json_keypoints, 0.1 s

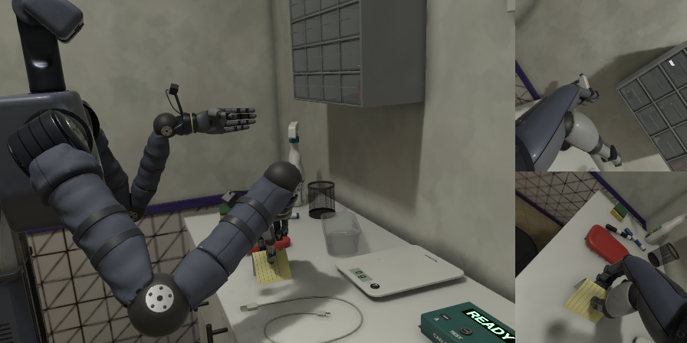R 461 -186 898, 2 1 -100, 7 100 1, 14, tips 15 32 125, 24 60 126, 6 61 126, -10 40 66, -22 39 59. L 522 178 1175, 74 -67 2, -67 -74 4, 96, tips 15 12 123, 21 -106 124, 4 -106 125, -13 -107 122, -28 -104 102. Camera 202 -1037 1300, 27 93 -23, 95 -29 -7
{"right": {"points": [458.3, -186.8, 1018.4, 459.4, -202.4, 898.2, 461.6, -169.0, 898.6], "thumb": [15.3, 32.2, 124.6], "index": [23.6, 60.5, 125.8], "middle": [6.4, 60.9, 125.5], "ring": [-9.7, 40.2, 65.8], "little": [-21.5, 38.9, 59.4]}, "left": {"points": [432.7, 258.0, 1171.7, 482.8, 134.6, 1177.1, 560.6, 220.5, 1172.2], "thumb": [15.0, 12.0, 123.1], "index": [21.1, -105.6, 124.2], "middle": [3.9, -106.2, 125.3], "ring": [-12.6, -106.9, 121.5], "little": [-28.2, -104.4, 102.2]}}

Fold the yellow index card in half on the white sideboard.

{"right": {"points": [457.9, -186.8, 1020.2, 459.2, -198.4, 900.1, 460.9, -172.9, 900.4], "thumb": [15.3, 35.9, 124.6], "index": [23.5, 56.3, 125.7], "middle": [6.4, 57.5, 125.5], "ring": [-9.8, 40.1, 65.8], "little": [-21.4, 38.9, 59.5]}, "left": {"points": [432.5, 257.9, 1171.8, 482.7, 134.5, 1177.2, 560.5, 220.4, 1172.3]}}
